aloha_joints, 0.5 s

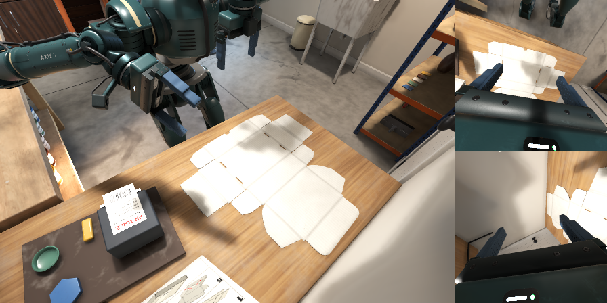R joints 83 91 -62 129 74 -46 -56, 476 -314 305, 88 27 -40, -39 -7 -92, 110. L joints 119 7 -84 91 -60 98 -92, 349 -47 287, 0 0 -100, 0 100 0, 110. Torso joints 374. Base. Camera 763 -486 610, -43 45 -78, 67 74 5
[2.084, 0.125, -1.471, 1.589, -1.054, 1.710, -1.614, 1.00, 1.453, 1.592, -1.077, 2.253, 1.295, -0.795, -0.976, 1.00, 0.374, 0.000, 0.000, 0.000]

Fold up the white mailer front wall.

[2.081, 0.125, -1.476, 1.595, -1.056, 1.703, -1.612, 1.00, 1.871, 1.447, -1.520, 2.192, 1.562, -1.292, -0.861, 1.00, 0.377, 0.000, 0.000, 0.000]
